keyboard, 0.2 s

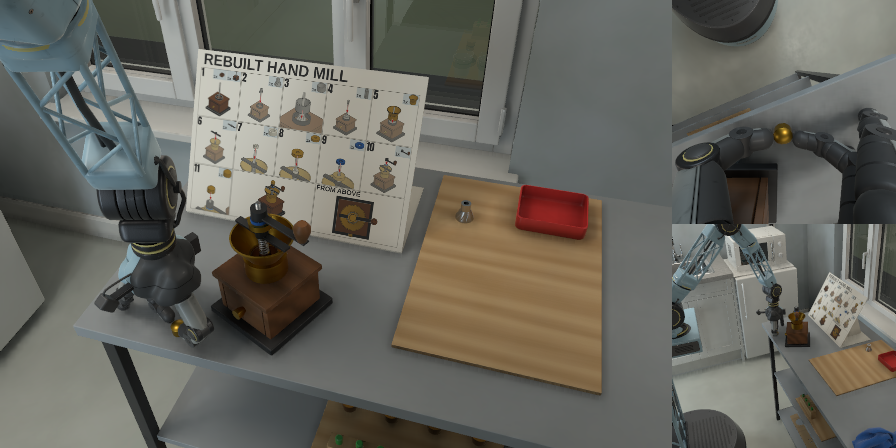R -268 755 629, -3 100 3, -74 -4 67, 22, tips 0 -25 158, 30 104 173, 0 21 160, -30 95 176. Base. Camera 769, -2 66 75, 100 3 0

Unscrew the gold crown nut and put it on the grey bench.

> r3 z5 index 0 1 -1
